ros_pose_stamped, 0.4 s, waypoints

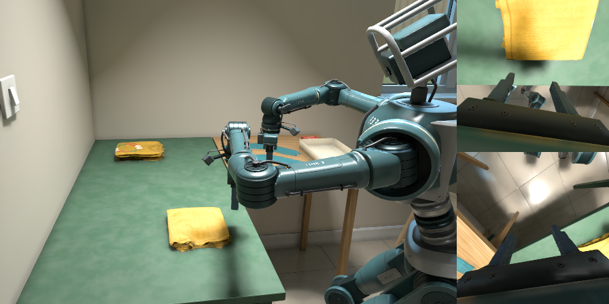R 467 -107 134, -1 0 -100, -35 94 0, 70. L 462 171 112, 0 -1 -100, 44 -90 1, 70. Base. Camera 13 1097 616, 43 -84 -33, -88 -47 3
right_pose: {position: {x: 0.4666, y: -0.1069, z: 0.1343}, orientation: {x: 0.178, y: -0.984, z: 0.000, w: 0.003}}
right_gripper: {position: 0.0697}
left_pose: {position: {x: 0.4616, y: 0.1714, z: 0.1123}, orientation: {x: 0.974, y: 0.225, z: 0.000, w: 0.006}}
left_gripper: {position: 0.0696}
base: {forward: 0.0000, left: 0.0000, turn_left: 0.000}

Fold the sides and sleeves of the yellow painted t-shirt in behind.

right_pose: {position: {x: 0.4667, y: -0.1068, z: 0.1343}, orientation: {x: 0.178, y: -0.984, z: 0.000, w: 0.003}}
left_pose: {position: {x: 0.5468, y: 0.2077, z: 0.0829}, orientation: {x: 0.940, y: 0.331, z: -0.082, w: 0.035}}
base: {forward: -0.0003, left: 0.0001, turn_left: 0.000}
